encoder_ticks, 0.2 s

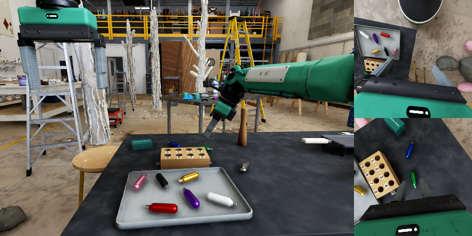R joints 77 42 -77 59 -78 72 -56, 775 -333 74, 18 44 -88, 93 -37 0, 36. L joints 98 18 -78 102 -80 102 -94, 501 -7 260, 0 0 -100, 0 100 0, 110. Torso joints 622. Camera 129 -193 274, 97 -5 -22, -5 -100 0
2929,2531,1176,2725,1164,2871,1410,36,3160,2249,1159,3210,1141,3211,982,110,622

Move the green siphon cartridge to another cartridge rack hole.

2929,2531,1176,2725,1164,2872,1410,36,3160,2249,1159,3211,1141,3211,982,110,622
